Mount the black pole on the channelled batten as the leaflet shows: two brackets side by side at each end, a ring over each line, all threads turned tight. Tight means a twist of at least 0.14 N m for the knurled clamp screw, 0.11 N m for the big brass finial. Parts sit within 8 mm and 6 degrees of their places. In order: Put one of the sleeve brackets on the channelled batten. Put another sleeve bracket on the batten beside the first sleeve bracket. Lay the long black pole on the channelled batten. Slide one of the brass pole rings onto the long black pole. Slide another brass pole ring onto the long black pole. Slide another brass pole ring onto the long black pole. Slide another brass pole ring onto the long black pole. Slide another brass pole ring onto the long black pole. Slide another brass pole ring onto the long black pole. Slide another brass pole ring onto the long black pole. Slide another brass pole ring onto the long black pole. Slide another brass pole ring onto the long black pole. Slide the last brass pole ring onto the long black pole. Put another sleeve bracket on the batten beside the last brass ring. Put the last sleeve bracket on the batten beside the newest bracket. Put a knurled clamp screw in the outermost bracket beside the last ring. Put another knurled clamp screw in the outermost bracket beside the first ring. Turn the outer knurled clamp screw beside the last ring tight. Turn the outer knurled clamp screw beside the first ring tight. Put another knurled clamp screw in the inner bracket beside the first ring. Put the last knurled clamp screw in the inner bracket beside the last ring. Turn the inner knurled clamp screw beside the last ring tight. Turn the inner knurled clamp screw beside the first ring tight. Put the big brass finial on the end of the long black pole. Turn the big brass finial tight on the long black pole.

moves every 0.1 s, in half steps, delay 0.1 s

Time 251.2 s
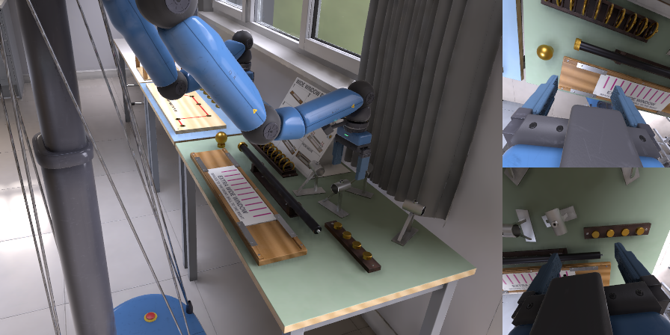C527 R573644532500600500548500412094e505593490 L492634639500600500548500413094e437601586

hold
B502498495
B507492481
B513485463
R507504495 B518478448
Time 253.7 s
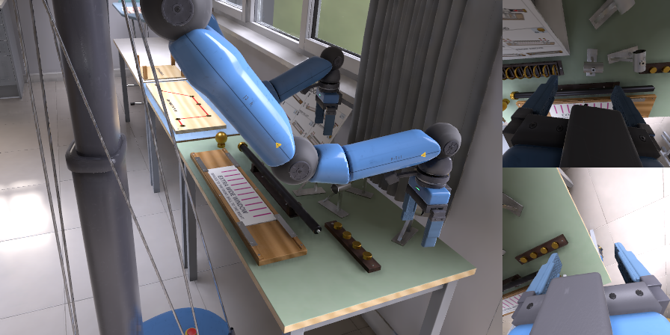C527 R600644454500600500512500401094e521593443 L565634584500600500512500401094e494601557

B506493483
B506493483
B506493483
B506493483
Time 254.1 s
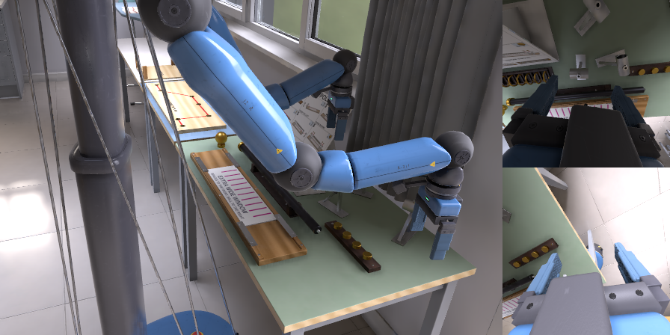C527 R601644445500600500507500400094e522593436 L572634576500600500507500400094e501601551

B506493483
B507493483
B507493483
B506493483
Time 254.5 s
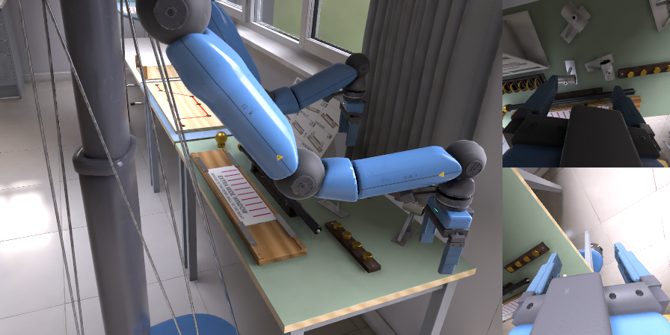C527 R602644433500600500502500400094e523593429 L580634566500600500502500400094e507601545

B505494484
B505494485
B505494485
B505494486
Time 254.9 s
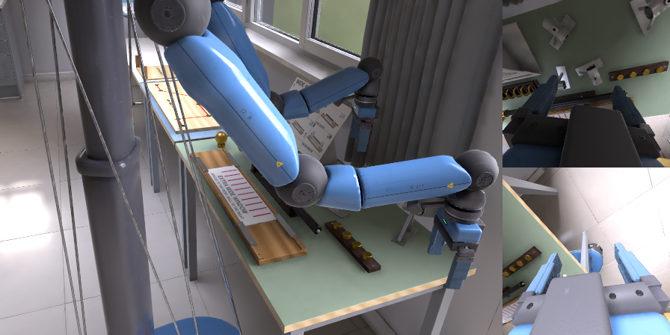C527 R602644423500600500497500400094e523593422 L586634557500600500497500400094e513601539

B505495487
B505495489
B504496490
B503497491
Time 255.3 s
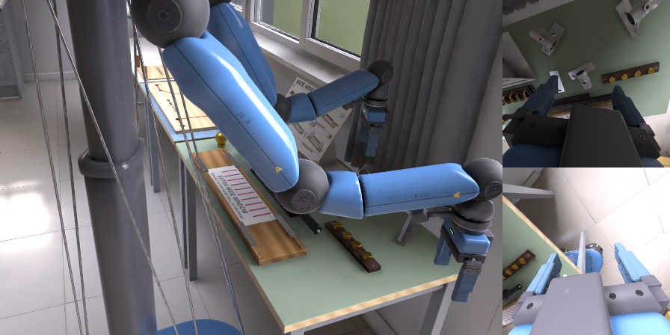C527 R602644416500600500493500400094e523593417 L591634550500600500493500400094e517601535

B502497492
B502497494
B502498496
B501499497
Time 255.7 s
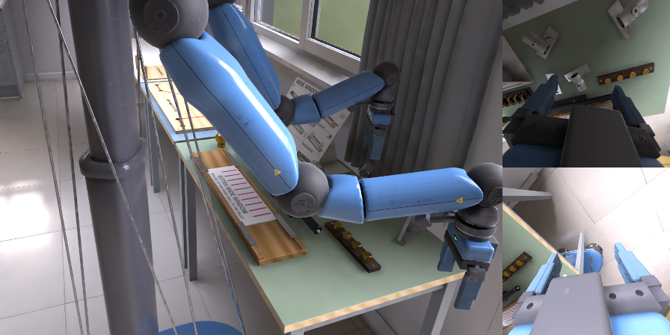C527 R602644412500600500491500400094e522593415 L593634546500600500491500400094e519601532

hold
hold
hold
hold
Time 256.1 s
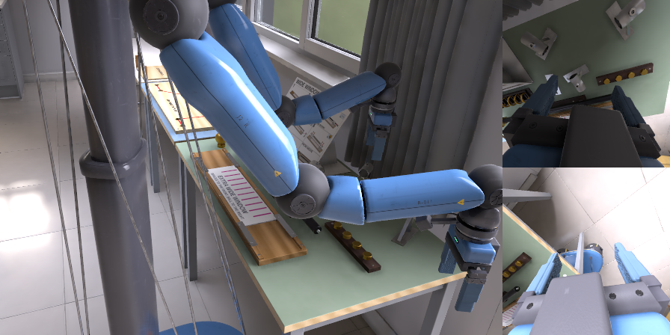C527 R602644411500600500491500400094e522593415 L594634546500600500491500400094e519601532

hold
hold
hold
hold
hold
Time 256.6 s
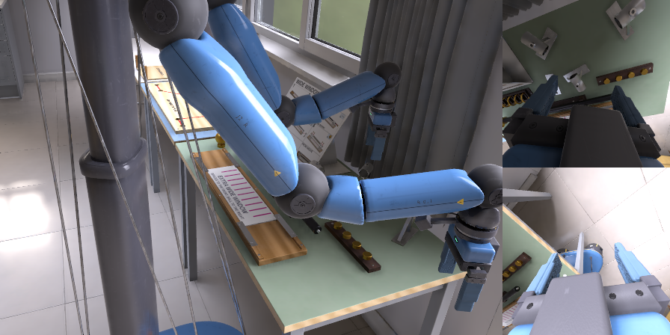C527 R602644411500600500491500400094e522593415 L594634546500600500491500400094e519601532

hold
hold
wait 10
L503508514500488500476
L508518531500472500500
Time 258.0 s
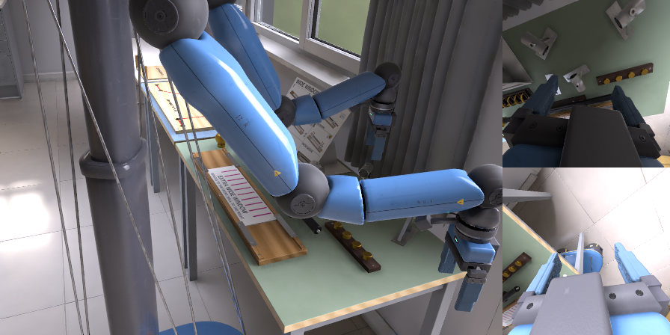C527 R601644411500600500491500400094e522593415 L594635547500600500495500400094e519600533

L513530551500456500500
L516538564500442500500
L517544573500436500500
L521546576500434500500
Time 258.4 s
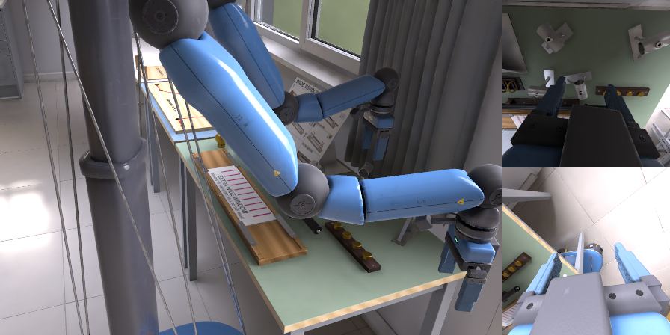C527 R602644411500600500491500400094e522593415 L597643560499600500535500406070e522598538

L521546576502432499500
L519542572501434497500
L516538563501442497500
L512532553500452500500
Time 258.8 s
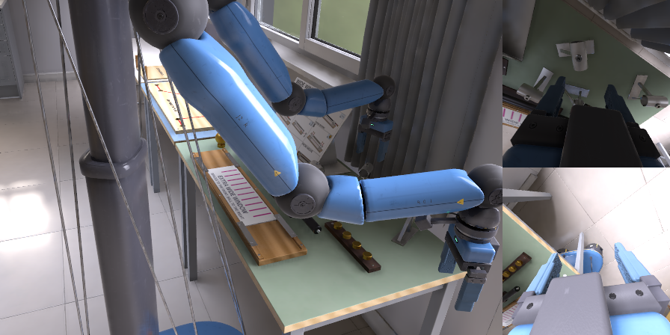C527 R602644411500600500491500400094e522593415 L602653575500600500575500433070e527593545

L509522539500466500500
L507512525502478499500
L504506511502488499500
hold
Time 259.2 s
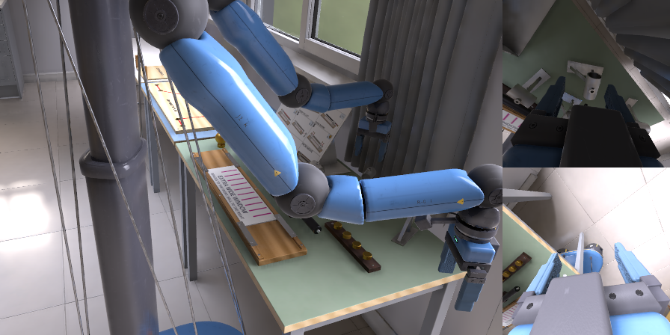C527 R602644411500600500491500400094e522593415 L603656582500600500586500449070e531589549

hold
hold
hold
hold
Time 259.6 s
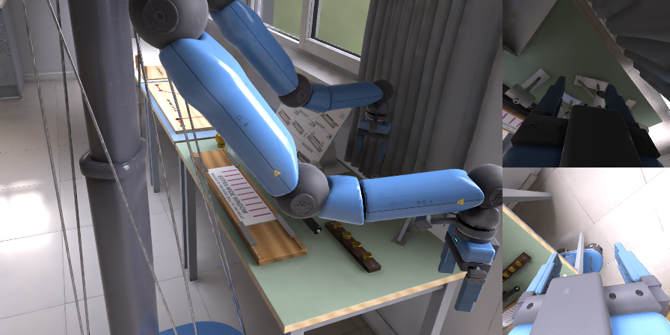C527 R601644411500600500491500400094e522593415 L603656582500600500586500449070e531590549

L501498476500502500500
L503498447500504500500
L504500426500506500500
L504498417500506500500
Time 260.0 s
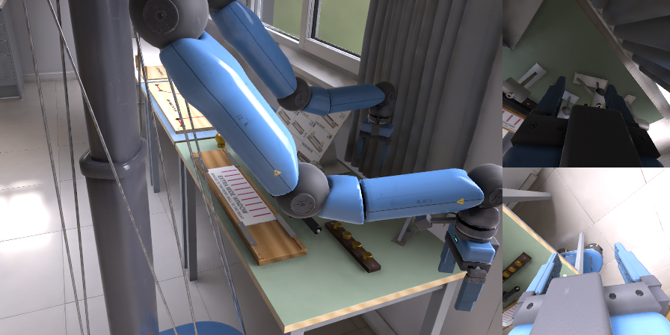C527 R602644411500600500491500400094e522593415 L604656572500600500585500447070e529592544

L503500430500504500500
L502500454
L500500478
hold
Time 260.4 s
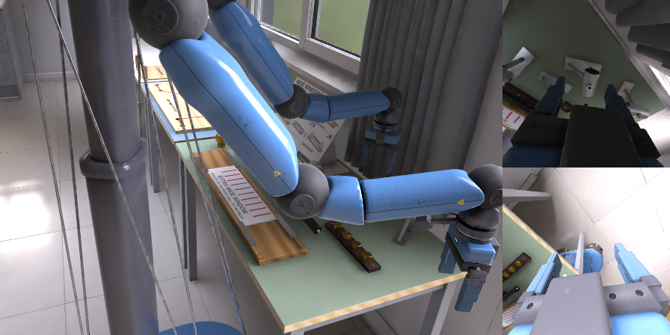C527 R602644411500600500491500400094e522593415 L604656561500600500584500445070e527595539

hold
hold
L499518487498504501500
L497540475497508499500
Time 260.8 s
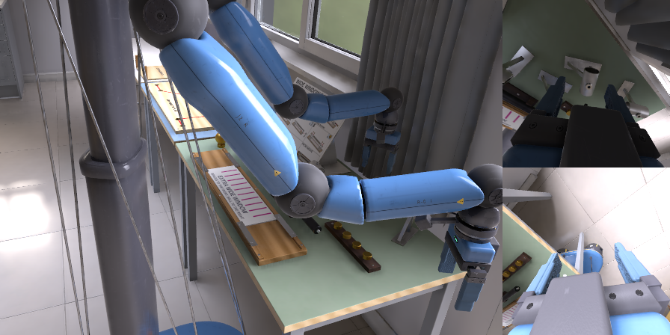C527 R601644411500600500491500400094e522593415 L604658560500600500583500444070e528594539

L498552477499508498500
L499554487
L500548496
L499538498
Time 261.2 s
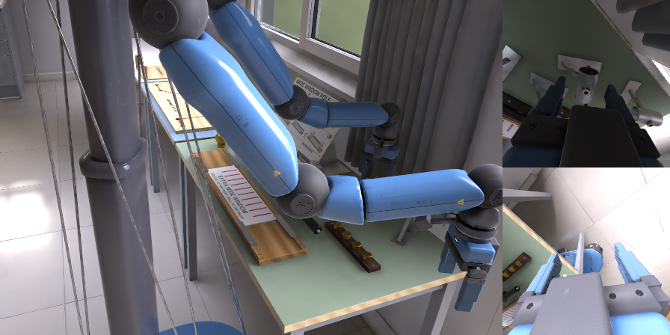C527 R601644411500600500491500400094e522593415 L604669557500600499581499441070e528594538

L500520500
L498506501
hold
L500498500500500500460
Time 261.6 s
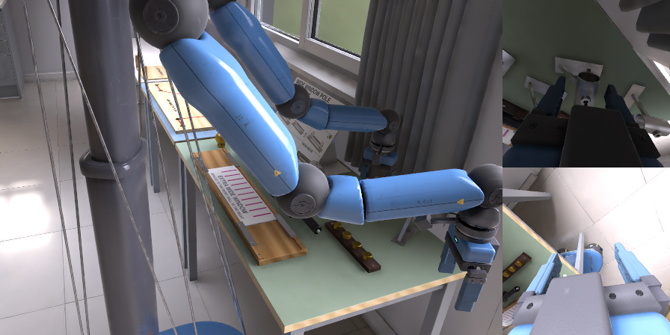C527 R602644411500600500491500400094e522593415 L604672557500600499581499441070e529594538

L500498500500500500460
L500500500500500500460
hold
hold
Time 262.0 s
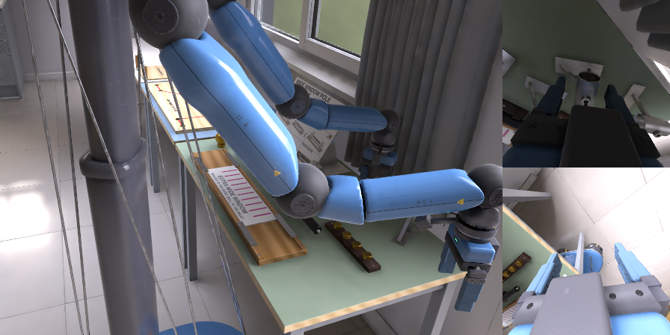C527 R602644411500600500491500400094e522593415 L604672557500600499581499441056e529594538

L500498500500500500470
hold
hold
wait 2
L499474503500500500490
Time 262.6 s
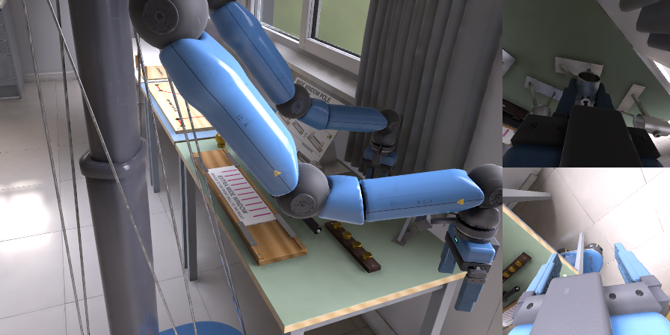C527 R602644411500600500491500400094e522593415 L604672557500600499581499441033e529594538

L496444512501500497500
L491422531504500494500
L481410550508500493500
L467410564509498490500
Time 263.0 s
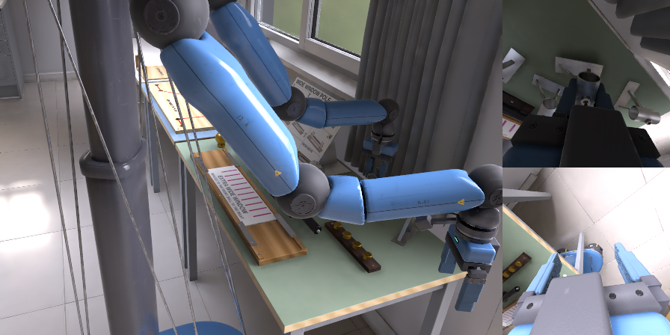C527 R602644411500600500491500400094e522593415 L603659561503600501581498441033e523597538

L455418571509494490500
L443430574507490491500
L432440573506488493500
L420454571502486495500
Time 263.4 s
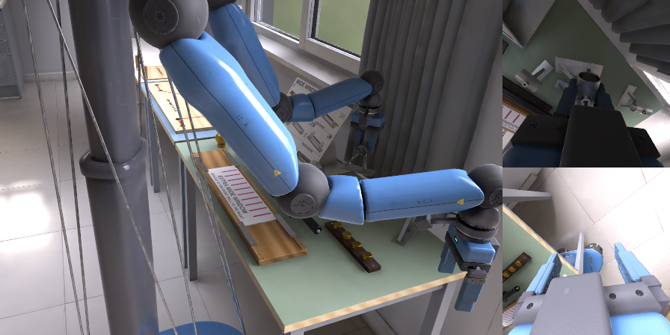C527 R602644411500600500491500400094e522593415 L592642577511599508584495445033e513602541

L413466570502482495500
L407476570500480496500
L404484567499480498500
L402492563499480498500
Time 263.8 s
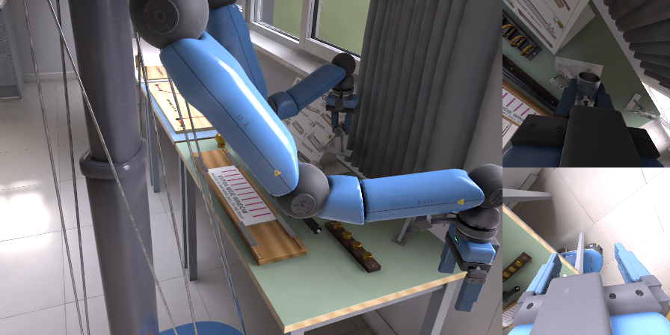C527 R602644411500600500491500400094e522593415 L573636592513599510590492457033e502606543

L402498562497480499500
L398506559497478499500
L398510557496476501500
L398514557496476501500
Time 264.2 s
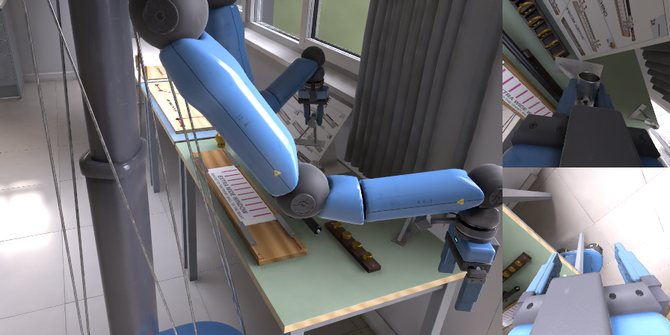C527 R602644411500600500491500400094e522593415 L551636605513599510596490472033e493608544

L397518555496478501500
L399522554496478501500
L398524552496478501500
L397528550494478502500
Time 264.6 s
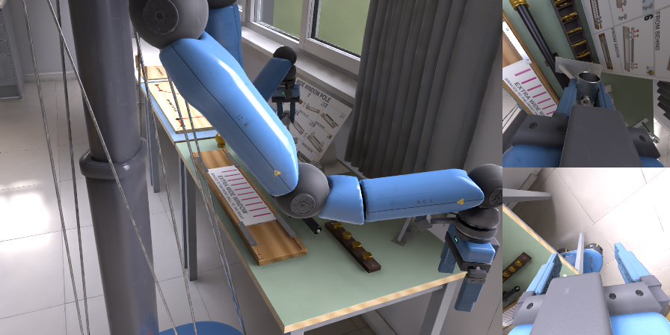C527 R601644411500600500491500400094e522593415 L528640617511599508599490489033e487608545

L397530550495476504500
L400532552495476504500
L399536550495478504500
L399538550495478504500
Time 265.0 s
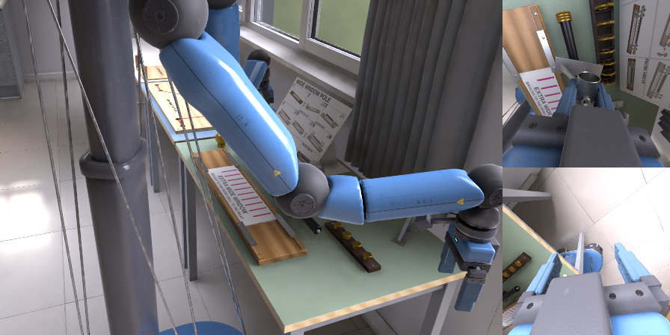C527 R601644411500600500491500400094e522593415 L506647628508600505599492507033e482608550

L401538549495478504500
L401540549495478504500
L401542549496478506500
L407542547496478506500
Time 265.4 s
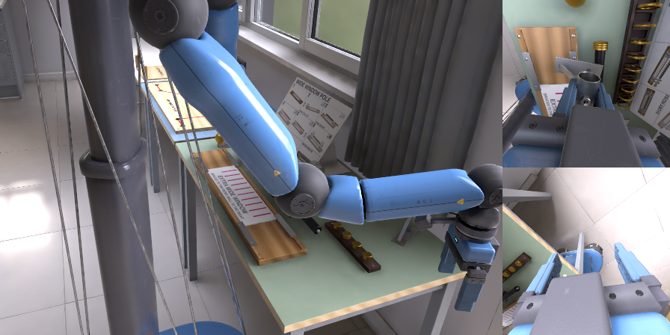C527 R601644411500600500491500400094e522593415 L484657638505600502597495524033e477605559

L415540541496480506500
L435530532498486505500
L457518523497492503500
L479508512499496503500
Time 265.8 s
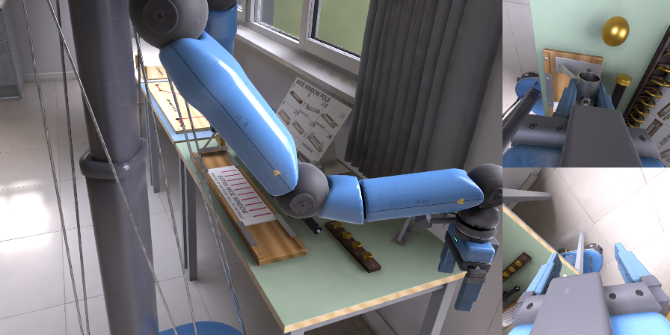C527 R601644411500600500491500400094e522593415 L467665646502600500593499536033e473601567

hold
hold
hold
L500506494500498500500
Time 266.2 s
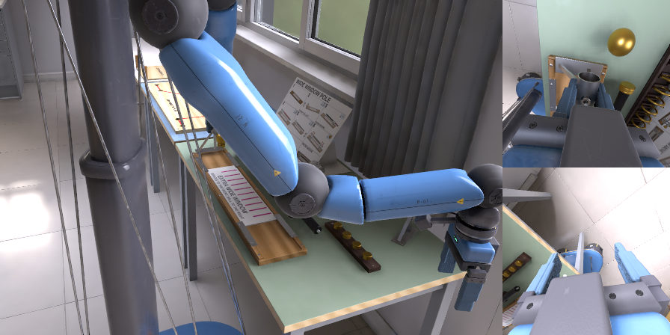C527 R602644411500600500491500400094e522593415 L466665647501600500593500537033e473600568

L499514487
L503510480
L508504476
L511500474
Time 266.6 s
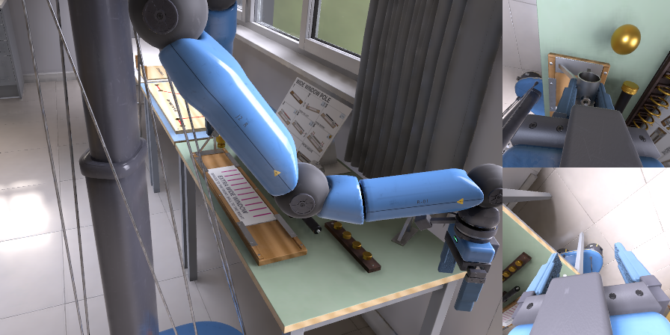C527 R601644411500600500491500400094e522593415 L467667643501600500593499538033e473602564

L511500474
L513500472
L513498467497500499500
L515498460497500497500
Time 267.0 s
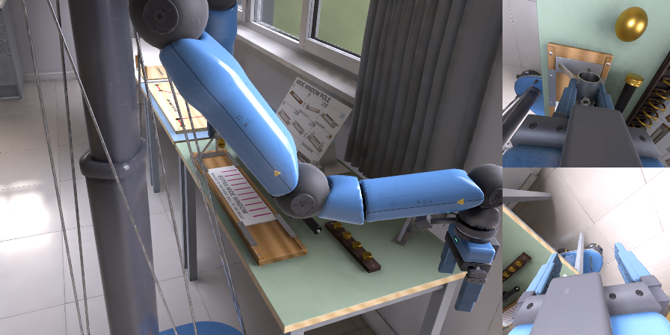C527 R601644411500600500491500400094e522593415 L469667638501600500593500538033e474605558

L517498455497500497500
L519498454496500500500
L519498454496500500500
L519498454
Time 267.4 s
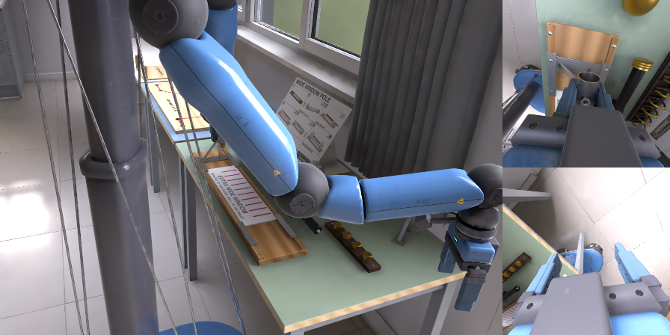C527 R601644411500600500491500400094e522593415 L473667628502600497593499538033e476608549

L517498455497500499500
L514498465497500497500
L510498475
L507498480497500499500
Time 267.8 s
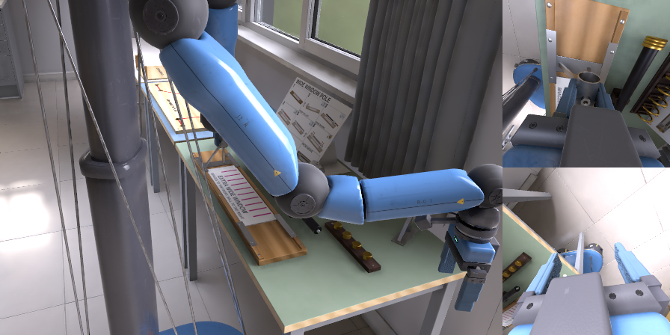C527 R602644411500600500491500400094e522593415 L476667620503600496593499538033e476610542

L506498483
hold
hold
L501500497497500499500
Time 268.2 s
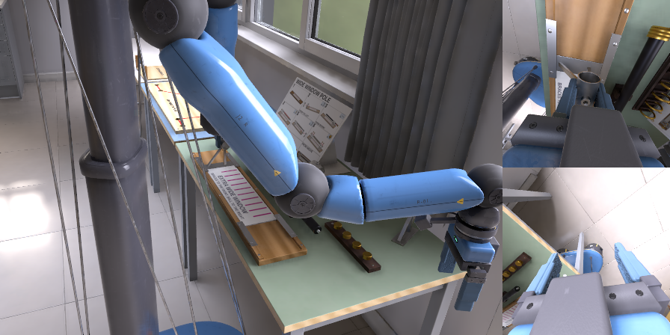C527 R601644411500600500491500400094e522593415 L477667618503600495592499538033e476610540

hold
L501500497499500498527
hold
hold
hold
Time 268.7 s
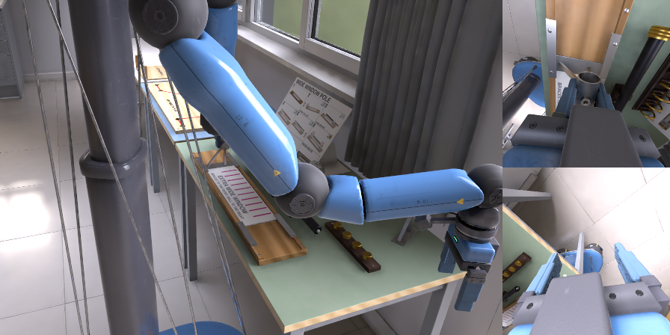C527 R601644411500600500491500400094e522593415 L477667617503600495592499538048e476610540

hold
hold
L500496500
L499474503
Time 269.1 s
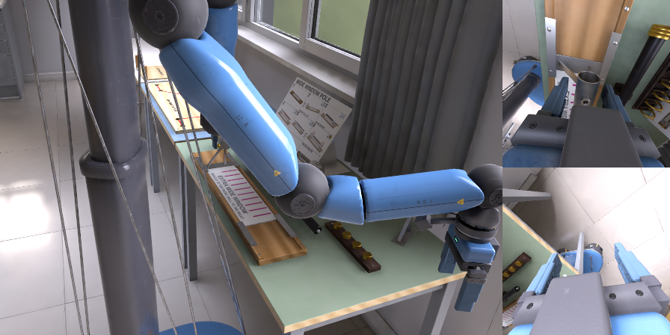C527 R601644411500600500491500400094e522593415 L478667617503600495592499538060e476610540

L499450503
L506436500502504499500
L519438493504510499510
L545450478507522497500
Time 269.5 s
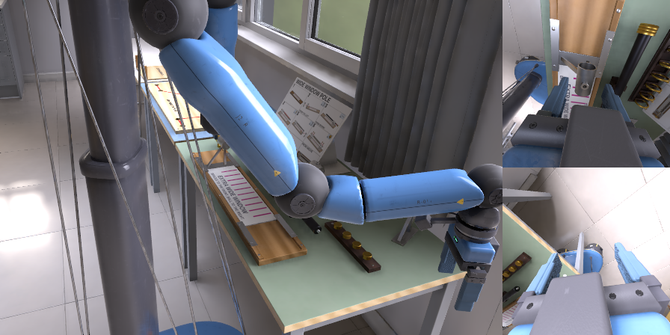C527 R601644411500600500491500400094e522593415 L479655617504600496594498535060e477610540

L572460464510532494500
L591468452512542493500
L599472445512548493500
L599478440510552494500
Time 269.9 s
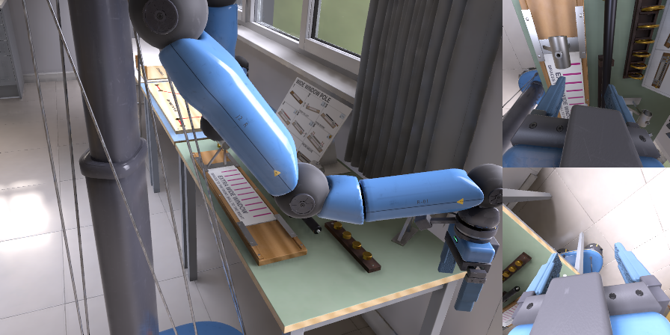C527 R602644411500600500491500400094e522593415 L498647607508600504600492505070e478611530

L598482438509554495500
L600488438507556495500
L601492435507556495500
L601496433505556496500
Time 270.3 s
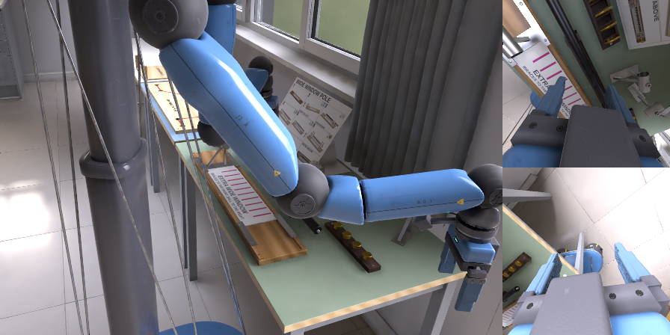C527 R601644411500600500491500400094e522593415 L520644594513599506593490464070e476611524

L601500433503558497500
L601504433503558497500
L600506431502558495500
L598506432502556495500
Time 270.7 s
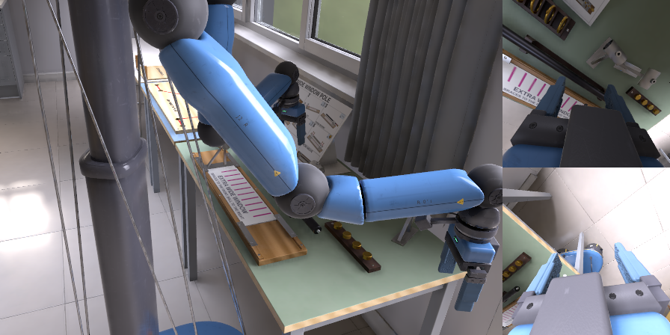C527 R601644411500600500491500400094e522593415 L541645579516599502568490428070e477611525

L598508432502556495500
L601510433502556495500
L601512433500556496500
L601514433500556496500
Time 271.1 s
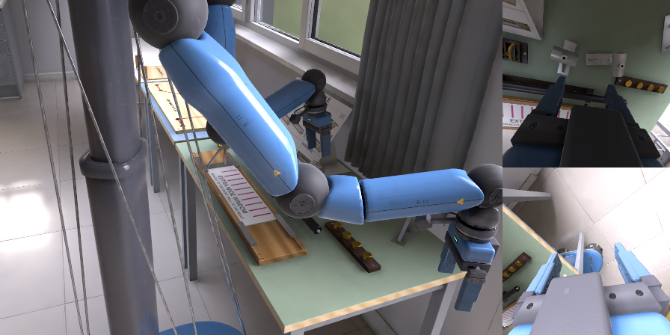C527 R601644411500600500491500400094e522593415 L563647564519598497532491406070e485611529

L601514433502556495500
L601514435502554493500
L601514435502552493500
L602514437502552493500
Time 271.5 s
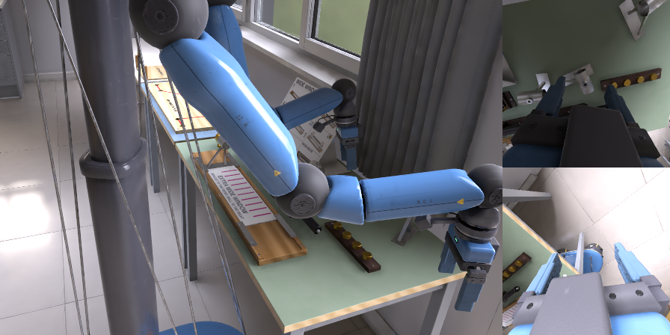C527 R602644411500600500491500400094e522593415 L585650550520598491492492401070e499608531

L602512437503552492500
L602512437503550492500
L603514439503548492500
L598512443503546492500
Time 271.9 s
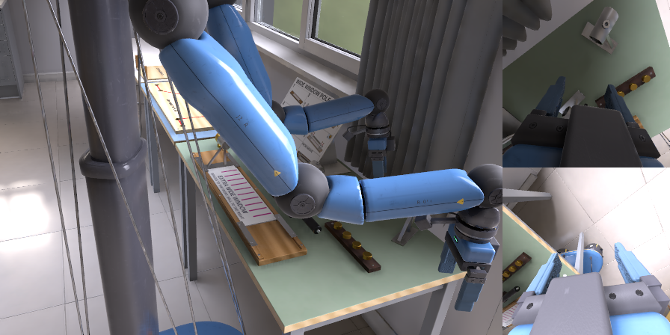C527 R601644411500600500491500400094e522593415 L607653536520597486455496411070e517602531

L589510448503542492500
L571508462502532495500
L548506475502520495500
L524502489501510497500
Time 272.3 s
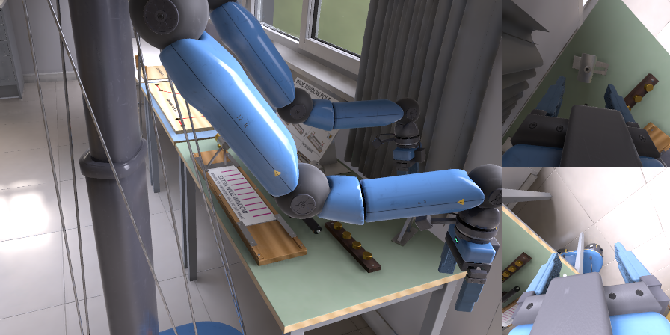C527 R602644411500600500491500400094e522593415 L622655527519597483434500424070e531593530

hold
hold
hold
L502522495
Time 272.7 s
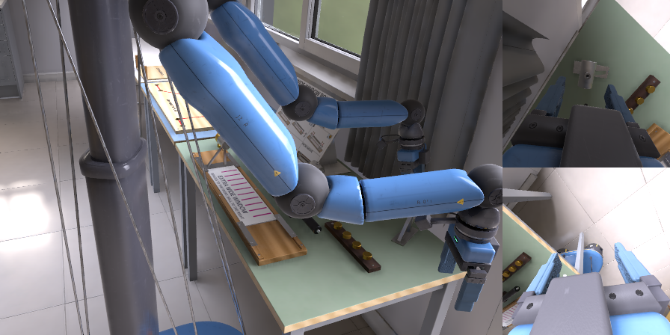C527 R601644411500600500491500400094e522593415 L623655527519597483433500425070e532592530

L507546491
L511556489499500498500
L511552489
L509546490
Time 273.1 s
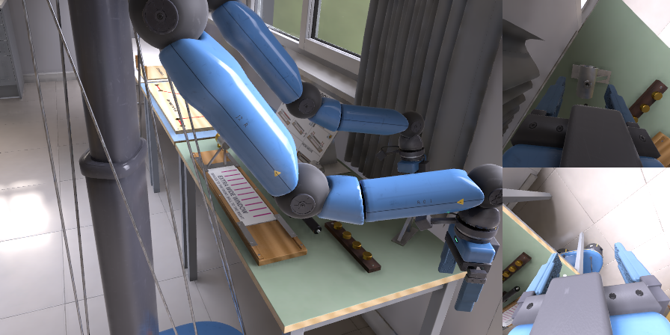C527 R602644411500600500491500400094e522593415 L625666524520596482433500425070e536589529

L506536493
L503520497
hold
hold
